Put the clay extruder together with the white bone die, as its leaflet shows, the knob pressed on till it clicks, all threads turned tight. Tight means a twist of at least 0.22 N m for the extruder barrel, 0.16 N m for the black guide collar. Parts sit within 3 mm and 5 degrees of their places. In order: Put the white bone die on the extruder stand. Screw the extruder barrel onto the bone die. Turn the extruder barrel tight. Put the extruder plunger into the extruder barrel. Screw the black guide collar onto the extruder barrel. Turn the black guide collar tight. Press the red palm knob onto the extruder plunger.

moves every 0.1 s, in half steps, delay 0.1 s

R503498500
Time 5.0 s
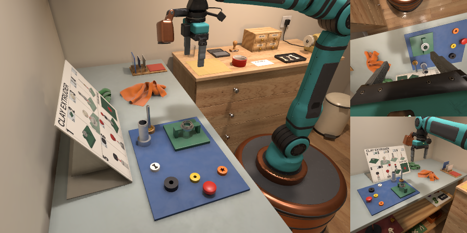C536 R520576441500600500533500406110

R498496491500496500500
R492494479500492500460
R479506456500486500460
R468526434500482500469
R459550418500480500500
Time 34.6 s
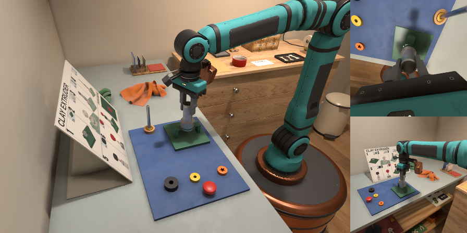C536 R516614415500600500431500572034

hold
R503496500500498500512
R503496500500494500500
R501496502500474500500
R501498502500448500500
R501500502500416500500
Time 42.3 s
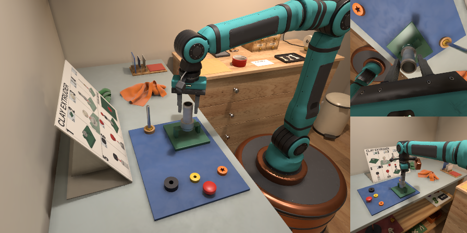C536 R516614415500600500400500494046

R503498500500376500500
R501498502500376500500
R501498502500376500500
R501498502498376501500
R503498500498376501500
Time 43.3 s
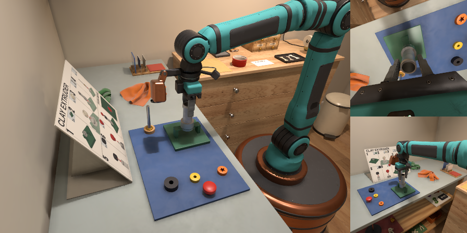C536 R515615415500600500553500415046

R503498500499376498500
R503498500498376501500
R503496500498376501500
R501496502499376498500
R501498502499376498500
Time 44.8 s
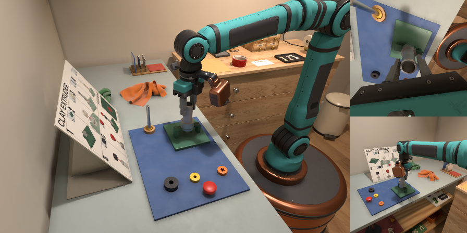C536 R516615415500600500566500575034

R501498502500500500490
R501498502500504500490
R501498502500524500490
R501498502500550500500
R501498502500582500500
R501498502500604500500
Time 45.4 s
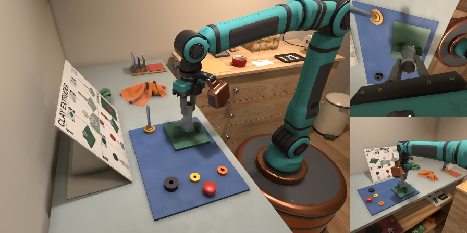C536 R516615415500600500580500560033

R501498502500616500500
R503498500500618500500
R503498500500618500500
R503498500500618500500
R501498502502618499500
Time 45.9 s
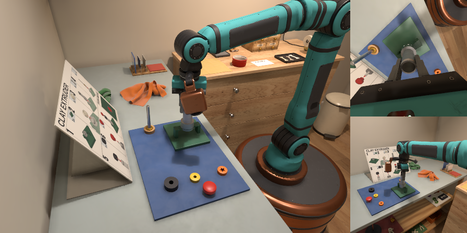C536 R516615415500600499594500465033

R501498502502618499500
R501498502500620500500
R501498502500620500500
R503498500500620500500
R503498500500618500500
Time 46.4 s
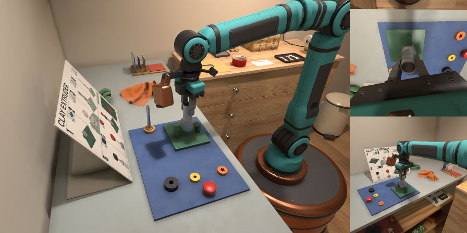C536 R516615415500600500526500403033

R503498500500618500500
R503498500500618500500
R503498500502620499500
R503498500502620499500
R503498500502620499500
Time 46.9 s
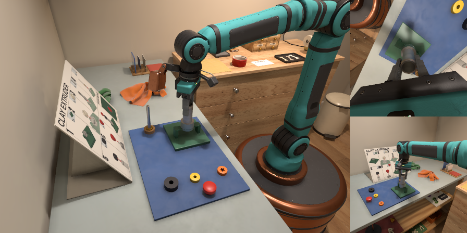C536 R516615415500600500444499417033

R503498500502618499500
R503498500502618499500
R503498500502616499500
R503498500502604499500
R503498500502590499500
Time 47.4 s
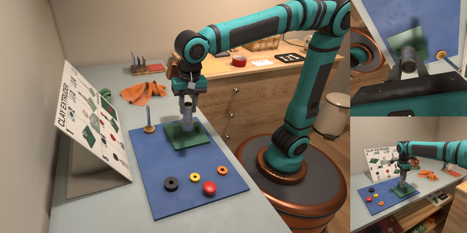C536 R516615415500600500400500495033

R503498500502572499500
R503498500502556499500
R503498500502542499500
R503498500502532499500
R503498500500520500500
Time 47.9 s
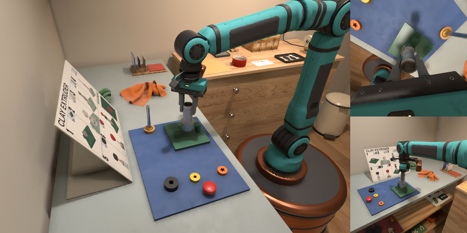C536 R516615415500600500410500543033

hold
hold
hold
R503498500500504500521
hold
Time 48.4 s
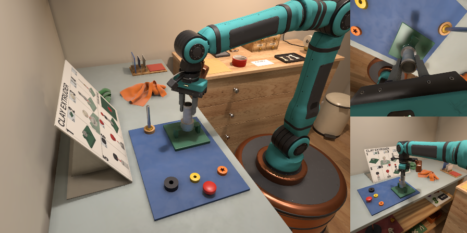C536 R516615415500600500412500547033

hold
hold
R500488500500498500500
R500470500500496500500
R500442500500486500500
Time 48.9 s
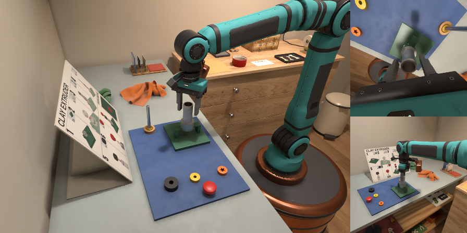C536 R515612415500600500412500547054

R501416502500472500500
R492396503500456500483
R480386507500444500500
R457398512500436500500
R427424519500430500500
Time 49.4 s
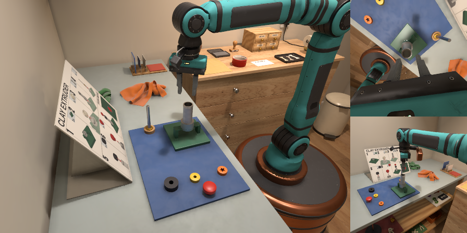C536 R511589416500600500400500510037

R403462524500428500500
R390500527500426500500
R390530527500428500500
R395552526500432500500
R411568524500438500500
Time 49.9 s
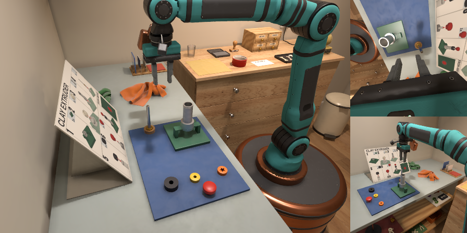C536 R489591421500600500409500460037

R433580517500446500500
R458578511500460503500
R479566506500478503500
R494544502
R501526502
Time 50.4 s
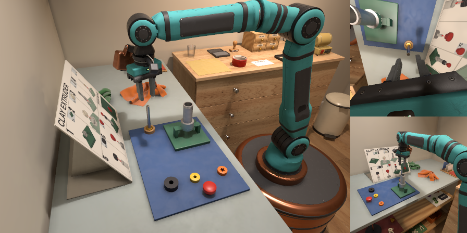C536 R479607424500600500423500436037

R503512500
R503504500
R502500499500500500500
hold
hold
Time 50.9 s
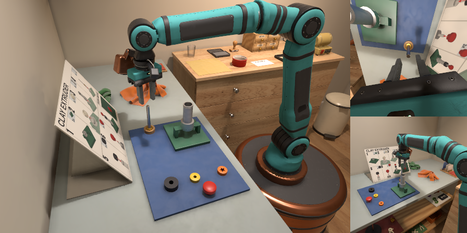C536 R479609424500600500423500436037

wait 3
R503512500
R504528502
R504548502
R501556502
R503548500
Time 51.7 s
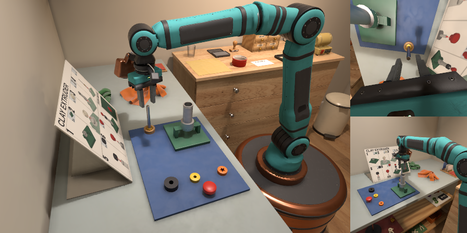C536 R479615424500600500423500436037

R503534500
R503516500
hold
hold
R503498500500500500462
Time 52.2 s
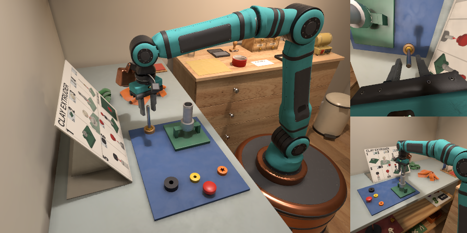C536 R479621424500600500423500436037

hold
hold
hold
hold
hold
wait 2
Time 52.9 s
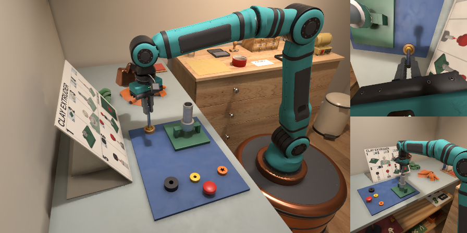C536 R479621424500600500423500436011

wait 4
R500496500
hold
hold
R502496499
hold
hold
R503484500
R503466500500496500500
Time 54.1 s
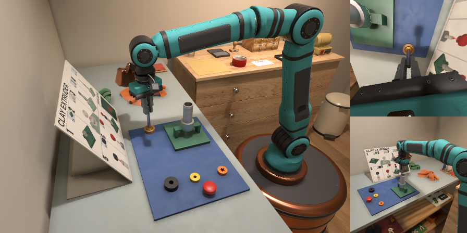C536 R479621424500600500423500436011

R504442499500486500500
R509424498500474500500
R519406496500462500500
R534394492500456500500
R550394487500450500500
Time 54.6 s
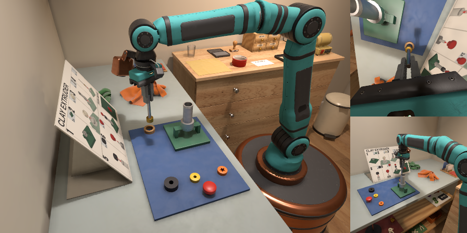C536 R481604423500600500439500421011

R565400484500446500500
R577412480500444500500
R586418478498444501500
R592426479497446500500
R595432477499450498500
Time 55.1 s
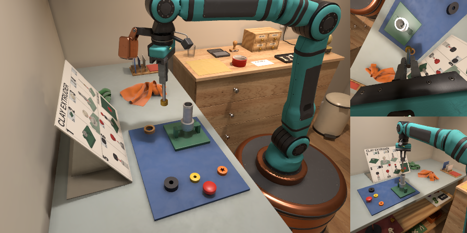C536 R501583419499600500482500402011

R592440479500458500500
R584452480500464500500
R562478486500478500500
R537502493
R515514496499498498500
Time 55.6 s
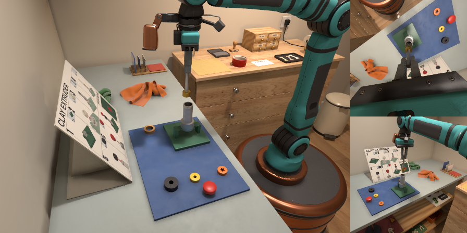C536 R515577415499600500502500400011

R506512498
R503506500
hold
hold
hold
R503512500
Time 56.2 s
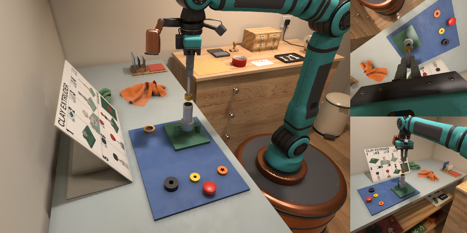C536 R515579415500600500502500400011

R503524500
R501530502
R501528502
R501534502
R503544500
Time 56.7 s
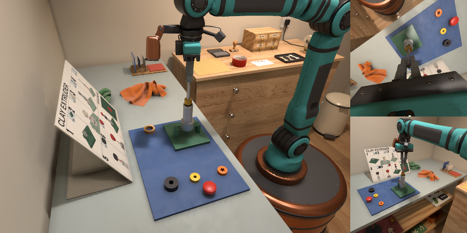C536 R515585415500600500502500400011

R502558499
R503564500
R503564500
R501554502
R503538500
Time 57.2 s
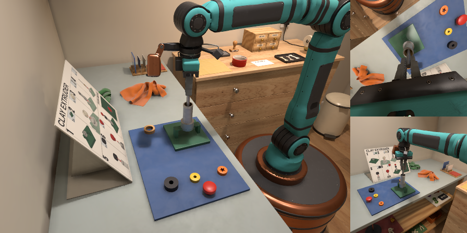C536 R515599415500600500502500400011

R503522500
R503508500
hold
R501498502
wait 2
R503498500500500500521
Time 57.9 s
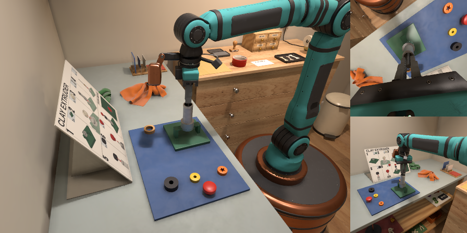C536 R515603415500600500502500400011

hold
hold
hold
R501488502500498500500
R501472502500496500500
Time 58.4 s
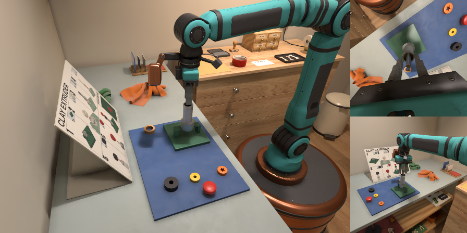C536 R515603415500600500503500400032

R502446499500488500500
R501418494501476502500
R497404480500462500537
R490406453500452500500
R481434424500446500500
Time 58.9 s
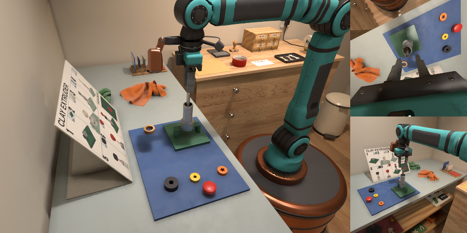C536 R514584410500600500528500404068

R476470401500440500500
R473504390500436500500
R474530387499434498500
R476544391499432498500
R476552393499430498500
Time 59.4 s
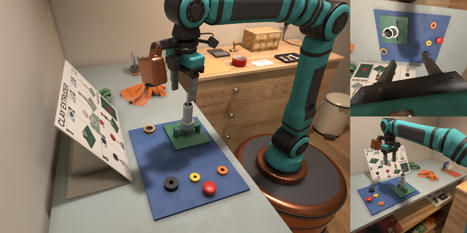C536 R509586388500600500567500426069

R476558398498428501500
R476566403497428500500
R480578413497430500500
R482588422499434498500
R484596432500438500500
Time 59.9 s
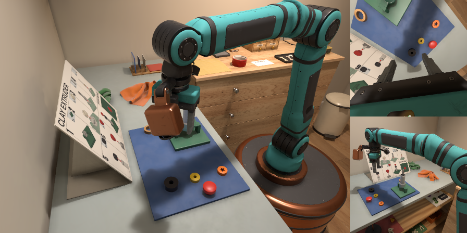C536 R503603366500600500596500473069

R487602445500444500500
R491606462498450501500
R495602476497456500500
R499586488497466500500
R501566494
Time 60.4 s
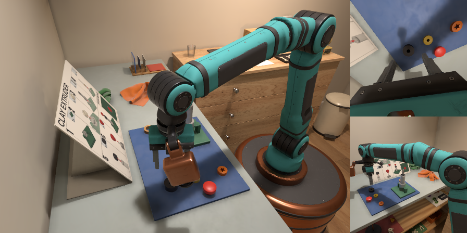C536 R501626357500600500599500512069

R502544499500492500500
R501524502
R501510502
R501502502
hold
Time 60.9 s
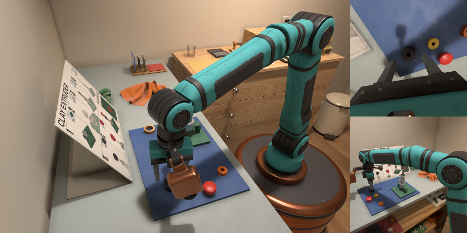C536 R501633357500600500599500516069

hold
hold
hold
R501496504
hold
hold
R500498503
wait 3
R502508503
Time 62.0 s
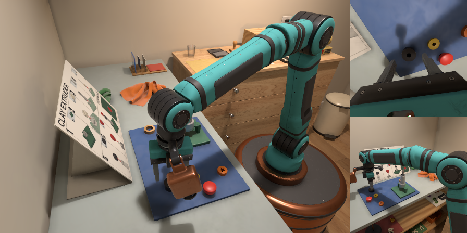C536 R501633357500600500599500516069

R502522503
R501540504
R501548504
R500542503
R501528502
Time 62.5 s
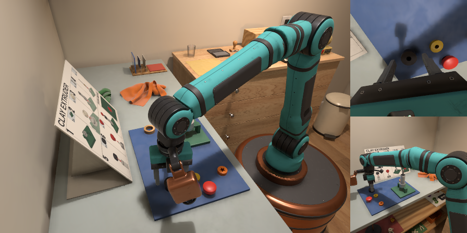C536 R501640357500600500599500516069

R501514502
hold
hold
R501496502500500500460
R501496502500500500460
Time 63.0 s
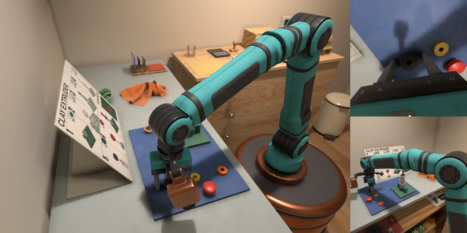C536 R501643357500600500599500516067

R501496502498500501460
R501498502498500501490
R502496503500500500490
R501498502500500500490
hold
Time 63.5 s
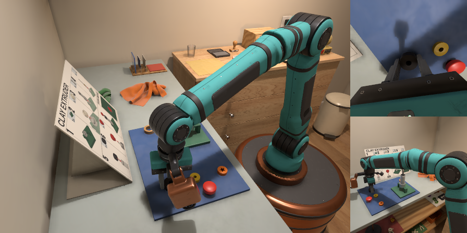C536 R501643357500600500599500516043

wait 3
R502478503500496500500
R502454506500490500500
R505422516500482500500
R507400527500474500500
R512388546500468500500
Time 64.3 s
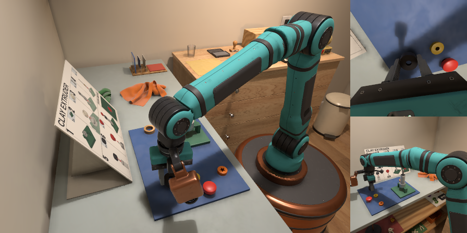C536 R501635359500600500597500523043

R517388560500462500500
R520396577500460500500
R523404585500458500500
R526412595502456499500
R525420601502454499500
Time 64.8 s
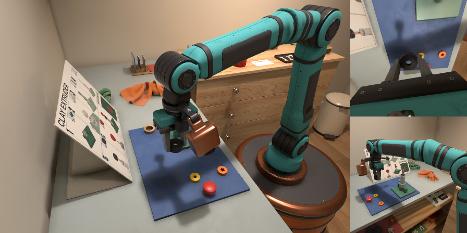C536 R505611374500600499586501552043

R526426605502456499500
R528430609502458499500
R530432610502460499500
R531434609502462499500
R529440606500468500500
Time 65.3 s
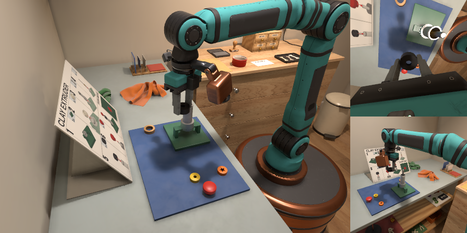C536 R511595398500600499563500578043

R526452598500472500500
R519476573503482500500
R512498546
R506512521503498500500
R503512510
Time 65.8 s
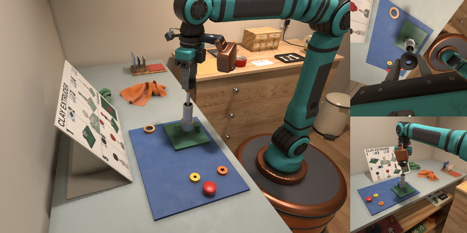C536 R515588415500600500549500587043

R502506503
R503502500
hold
hold
hold
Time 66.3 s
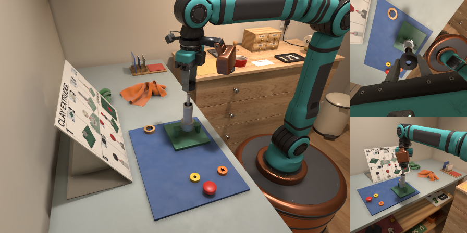C536 R515590415500600500549500587043

hold
hold
hold
R502498499
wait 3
R501512502
R501526502
R501536502
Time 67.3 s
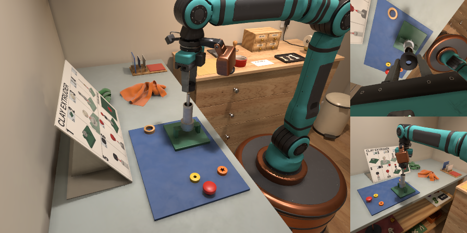C536 R515592415500600500549500587043

R503536500
R503544500
R504552502
R501550502
R503540500
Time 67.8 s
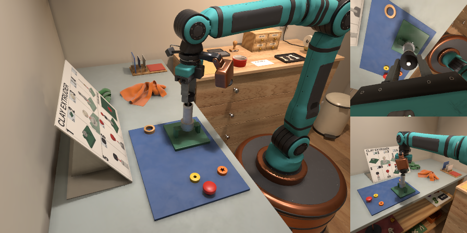C536 R515603415500600500549500587043

R503526500
R503518500
hold
hold
hold
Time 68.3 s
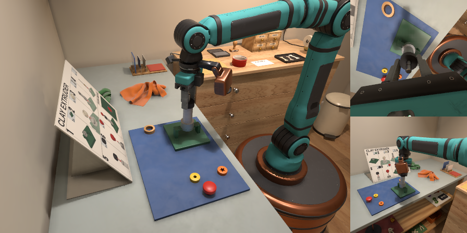C536 R516607415500600500549500587043

R501500502500516500500
R501500502500536500500
R501500502500570500500
R501500502500598500500
R501500502500616500500
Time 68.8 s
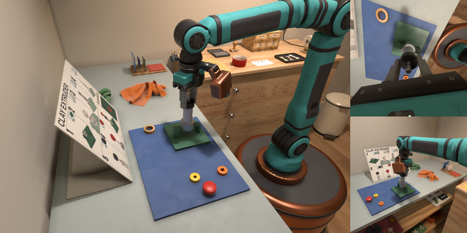C536 R516607415500600500578500563043

R501500502500620500500
R501500502500622500500
R503500500500622500500
R503500500501624502500
R503500500501624502500
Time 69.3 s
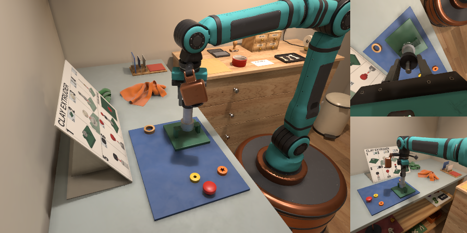C536 R516607415500600500593500463043

R503500500501624502500
R501500502501622502500
R501500502501622502500
R501500502501622502500
R501500502501622502500
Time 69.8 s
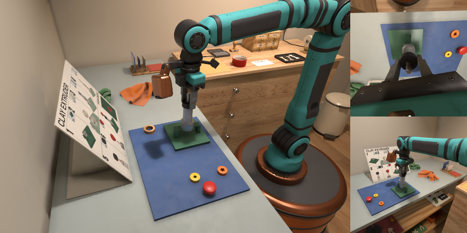C536 R516607415500600499523499403043

R501500502503622500500
R503500500503624500500
R503500500503624500500
R503500500502622499500
R501500502502622499500
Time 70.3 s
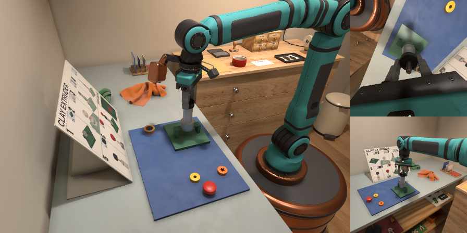C536 R516607415499600499440499420043

R501500502502622499500
R501500502502622499500
R501500502502622499500
R501500502502622499500
R501500502502622499500
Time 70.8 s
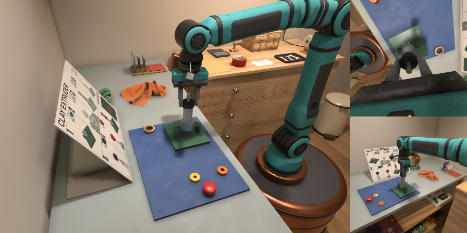C536 R516607415499600500400499504043

R501500502500618497500
R501500502500602497500
R501500502500582497500
R503500500500548497500
R503500500499522498500
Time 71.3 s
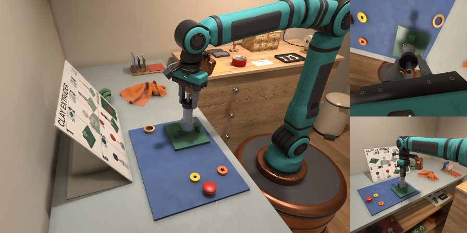C536 R516608415500600501430499572043

hold
hold
hold
R501500502499498498513
R501500502499492498500
R503498500499472498500
